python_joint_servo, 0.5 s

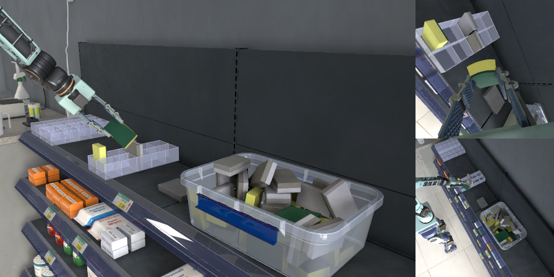R joints -37 -3 -14 138 97 -16 21, 495 108 204, 71 0 -70, 69 -22 69, 46. Torso joints 438. Camera -30 -952 480, 64 72 -27, 75 -67 1
arm.servo_j([-0.643, -0.056, -0.250, 2.407, 1.692, -0.287, 0.371])
arm.gripper.move(0.046)
torso.move(0.438)

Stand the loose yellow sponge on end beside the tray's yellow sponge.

arm.servo_j([-0.694, -0.022, -0.156, 2.399, 1.698, -0.376, 1.143])
arm.gripper.move(0.045)
